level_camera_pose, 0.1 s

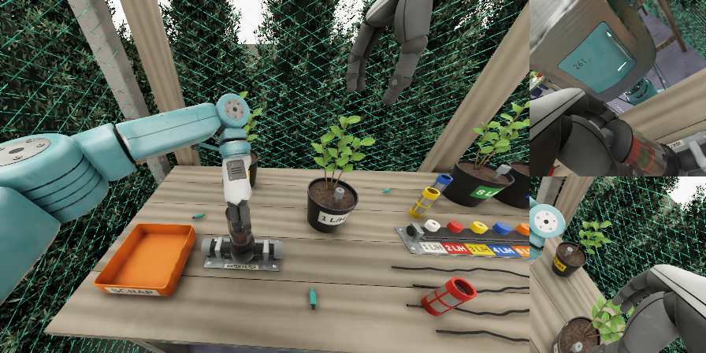R 156 55 282, 0 100 0, -21 0 98, 58, tips 15 11 125, 21 83 126, 4 84 125. L -60 320 263, 0 100 0, -26 0 96, 50, tips 15 -14 125, 21 -80 126, 5 -79 125. Base. Camera 482, 0 61 79, 100 0 0
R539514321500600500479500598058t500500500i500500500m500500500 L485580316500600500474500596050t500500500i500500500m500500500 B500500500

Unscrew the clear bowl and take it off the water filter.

L485580316500600500460500591035t500496499i500504500m500501500
